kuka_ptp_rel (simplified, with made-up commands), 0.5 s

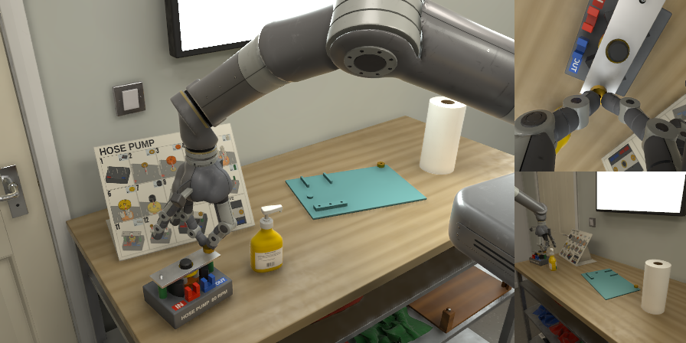R joints -79 62 -50 87 35 68 -43, 486 454 956, 0 0 -100, 79 61 0, 0, tips 0 -12 176, 30 102 173, 0 11 179, -30 100 174. Torso joints 877. Base. Camera -308 716 1535, 80 -38 -46, -44 -90 -1

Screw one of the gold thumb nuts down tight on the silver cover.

PTP_REL {A1 -5.30, A2 7.55, A3 -11.68, A4 0.11, A5 8.69, A6 9.81, A7 45.58}
GRIP(0.0)
SET_index({index_x 0.0, index_y -2.5, index_z 1.1})
SET_ring({ring_x 0.0, ring_y -3.6, ring_z 1.3})
